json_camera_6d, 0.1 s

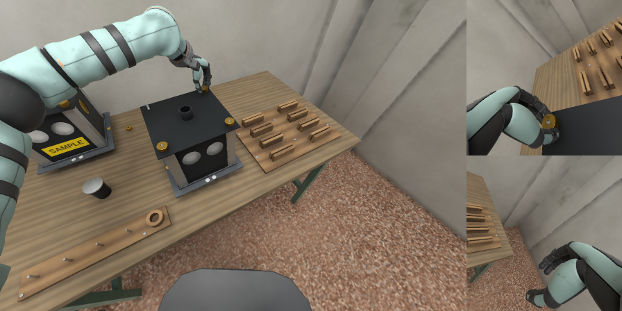R 429 -97 290, 1 60 80, 60 -64 48, 36, tips 12 15 104, 17 64 105, 4 64 105. L -97 -219 542, 0 60 80, -47 71 -53, 18, tips 13 -24 104, 17 -55 106, 3 -52 106. Base. Head 2 42. Camera 1299, -1 -60 -80
{"right": {"position": [0.429, -0.097, 0.290], "rotation": [-0.802, -0.475, 0.362, 0.598, -0.644, 0.478], "gripper": 0.036, "thumb": [0.012, 0.015, 0.104], "index": [0.017, 0.064, 0.105], "middle": [0.004, 0.064, 0.105]}, "left": {"position": [-0.097, -0.219, 0.542], "rotation": [0.884, 0.375, -0.278, -0.467, 0.707, -0.531], "gripper": 0.018, "thumb": [0.013, -0.024, 0.104], "index": [0.017, -0.055, 0.106], "middle": [0.003, -0.052, 0.106]}, "base": [0.000, 0.000, 0.000], "head": [0.033, 0.730]}

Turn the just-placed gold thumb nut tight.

{"right": {"position": [0.429, -0.097, 0.290], "rotation": [-0.802, -0.476, 0.362, 0.598, -0.643, 0.478], "gripper": 0.036, "thumb": [0.012, 0.015, 0.104], "index": [0.017, 0.064, 0.105], "middle": [0.004, 0.064, 0.105]}, "left": {"position": [-0.097, -0.218, 0.542], "rotation": [0.569, 0.657, -0.496, -0.823, 0.458, -0.337], "gripper": 0.003, "thumb": [0.013, -0.026, 0.104], "index": [0.017, -0.050, 0.105], "middle": [0.004, -0.050, 0.105]}, "base": [0.000, 0.000, 0.000], "head": [0.035, 0.729]}
